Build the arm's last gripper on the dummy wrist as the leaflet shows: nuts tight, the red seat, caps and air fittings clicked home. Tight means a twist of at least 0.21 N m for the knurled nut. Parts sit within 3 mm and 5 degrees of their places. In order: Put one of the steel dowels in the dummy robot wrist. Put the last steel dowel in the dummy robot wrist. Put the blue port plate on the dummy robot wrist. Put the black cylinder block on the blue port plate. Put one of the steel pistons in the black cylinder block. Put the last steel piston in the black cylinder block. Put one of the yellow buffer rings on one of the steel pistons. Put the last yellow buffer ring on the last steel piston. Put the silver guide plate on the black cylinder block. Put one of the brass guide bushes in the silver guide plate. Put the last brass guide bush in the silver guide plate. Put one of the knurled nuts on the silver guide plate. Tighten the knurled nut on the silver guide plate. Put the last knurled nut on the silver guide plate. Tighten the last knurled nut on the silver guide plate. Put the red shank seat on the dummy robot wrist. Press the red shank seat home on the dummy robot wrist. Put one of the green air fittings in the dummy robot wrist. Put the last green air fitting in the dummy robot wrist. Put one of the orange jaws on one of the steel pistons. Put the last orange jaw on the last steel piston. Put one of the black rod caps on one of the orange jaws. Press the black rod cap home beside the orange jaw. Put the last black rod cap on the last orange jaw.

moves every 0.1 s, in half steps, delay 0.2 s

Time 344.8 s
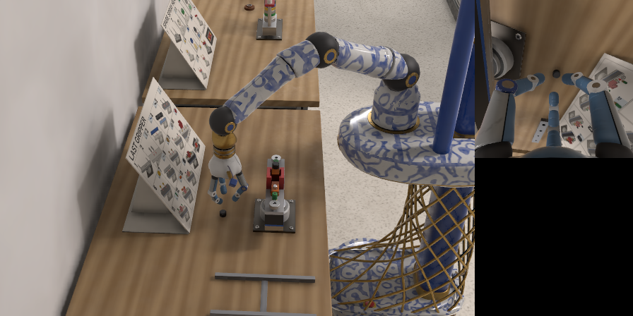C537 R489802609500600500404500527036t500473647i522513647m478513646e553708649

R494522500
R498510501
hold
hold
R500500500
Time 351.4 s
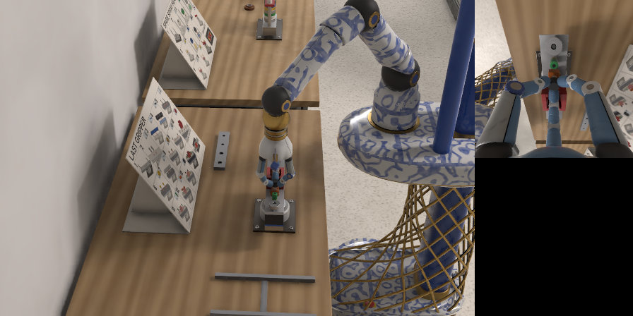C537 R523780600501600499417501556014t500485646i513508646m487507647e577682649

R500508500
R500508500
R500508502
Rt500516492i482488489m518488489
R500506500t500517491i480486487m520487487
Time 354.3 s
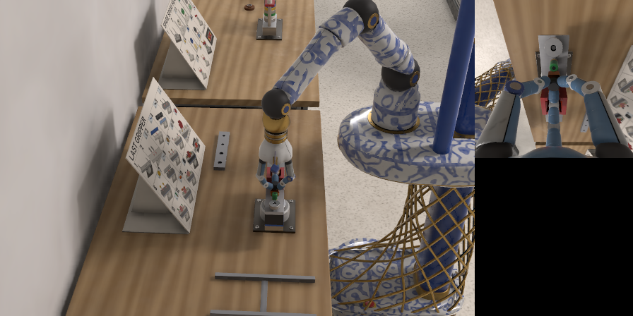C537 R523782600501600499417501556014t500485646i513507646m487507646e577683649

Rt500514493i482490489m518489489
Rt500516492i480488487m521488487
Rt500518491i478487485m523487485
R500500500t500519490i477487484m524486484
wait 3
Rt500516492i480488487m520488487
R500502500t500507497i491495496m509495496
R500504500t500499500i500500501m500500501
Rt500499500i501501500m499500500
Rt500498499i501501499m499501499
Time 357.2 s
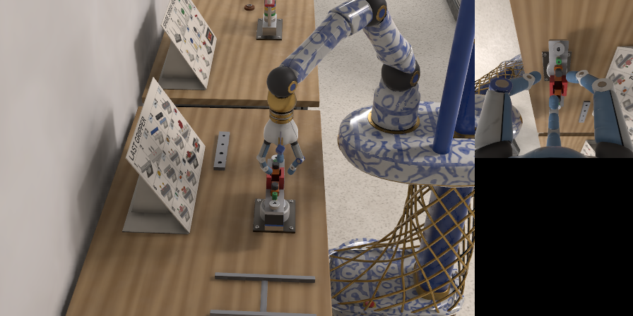C537 R526763596501600499417501556048t500468646i527516647m472516647e582678651

R503488495
hold
R500500500
hold
hold
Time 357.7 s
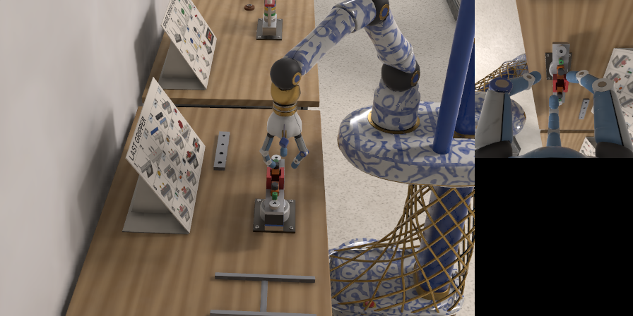C537 R528757593501600499417501556047t500468646i527516647m472516647e583678651

hold
hold
hold
hold
hold
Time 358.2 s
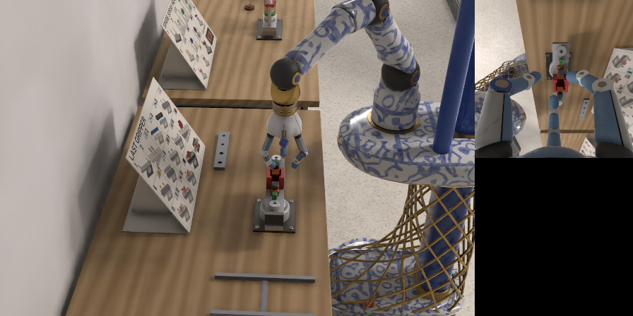C537 R528757593501600499417501556047t500468646i527516647m472516647e583678651

hold
hold
hold
hold
hold
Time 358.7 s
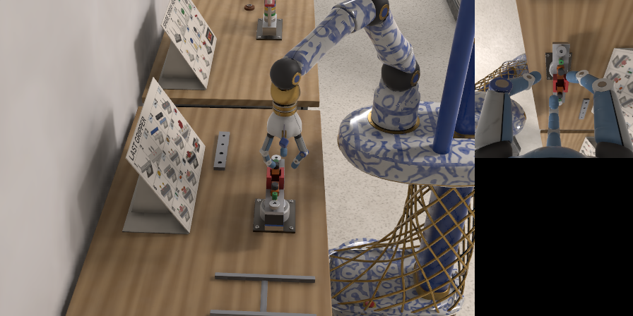C537 R528757593501600499417501556047t500468646i527516647m472516647e583678651

done
